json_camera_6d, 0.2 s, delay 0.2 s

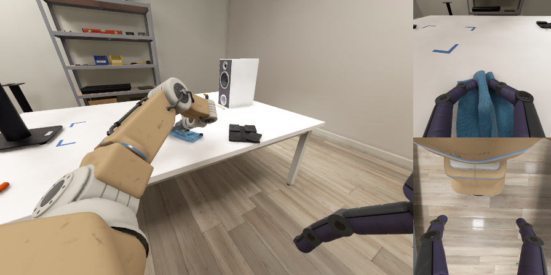R 141 141 105, -14 91 39, -46 -41 79, 126, tips 0 -74 146, 0 74 147. L -176 -49 826, -59 12 80, 74 -32 60, 20, tips 0 20 145, 0 -16 144. Camera 360, 0 -89 -46
{"right": {"position": [0.141, 0.141, 0.105], "rotation": [-0.874, 0.067, -0.480, -0.464, -0.407, 0.787], "gripper": 0.126, "thumb": [0.000, -0.074, 0.146], "index": [0.000, 0.074, 0.147]}, "left": {"position": [-0.176, -0.049, 0.826], "rotation": [-0.325, -0.940, -0.103, 0.737, -0.320, 0.595], "gripper": 0.020, "thumb": [0.000, 0.020, 0.145], "index": [0.000, -0.016, 0.144]}}

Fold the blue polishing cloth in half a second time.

{"right": {"position": [0.141, 0.141, 0.105], "rotation": [-0.874, 0.067, -0.481, -0.464, -0.407, 0.787], "gripper": 0.126, "thumb": [0.000, -0.074, 0.146], "index": [0.000, 0.074, 0.147]}, "left": {"position": [-0.177, -0.048, 0.826], "rotation": [-0.325, -0.940, -0.102, 0.738, -0.320, 0.594], "gripper": 0.027, "thumb": [0.000, 0.019, 0.146], "index": [0.000, -0.019, 0.146]}}
